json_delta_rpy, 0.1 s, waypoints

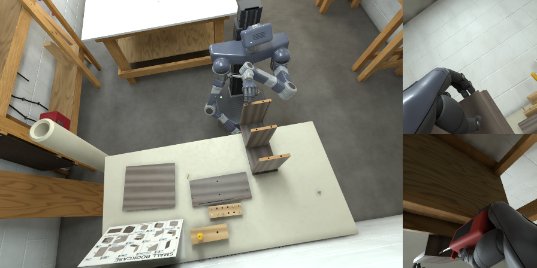R 506 -122 601, 4 -4 100, 93 36 -2, 35, tips 14 23 124, 19 73 125, 4 73 125, -13 61 119, -27 68 109. L 487 -142 1028, 88 -14 -46, -45 6 -89, 41, tips 15 -19 124, 24 -75 125, 6 -75 125, -10 -40 66, -21 -39 60. Base. Camera 1071 -395 2031, -40 -2 -91, 14 99 -8

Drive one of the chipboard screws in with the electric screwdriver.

{"right": {"position": {"x": 0.0, "y": 0.1, "z": 9.8}, "rotation": {"roll": 0.1, "pitch": -0.2, "yaw": 0.0}, "grip": 0.21, "thumb": {"thumb_x": 6.3, "thumb_y": 49.3, "thumb_z": -24.6}, "index": {"index_x": 1.8, "index_y": -31.1, "index_z": -11.2}, "middle": {"middle_x": 1.0, "middle_y": -19.5, "middle_z": -7.1}, "ring": {"ring_x": 0.2, "ring_y": -1.3, "ring_z": -0.5}, "little": {"little_x": 0.1, "little_y": 0.3, "little_z": 0.0}}, "left": {"position": {"x": -0.3, "y": 0.0, "z": -4.0}, "rotation": {"roll": 0.8, "pitch": 0.9, "yaw": 0.6}, "grip": 0.27, "thumb": {"thumb_x": 0.1, "thumb_y": -0.3, "thumb_z": 0.0}, "index": {"index_x": -0.7, "index_y": 6.6, "index_z": -0.9}, "middle": {"middle_x": -0.6, "middle_y": 7.8, "middle_z": -1.7}, "ring": {"ring_x": 0.0, "ring_y": 0.0, "ring_z": 0.1}, "little": {"little_x": 0.0, "little_y": -0.1, "little_z": -0.3}}, "base": {"forward": -0.2, "left": 0.4, "turn_left": 0.0}}
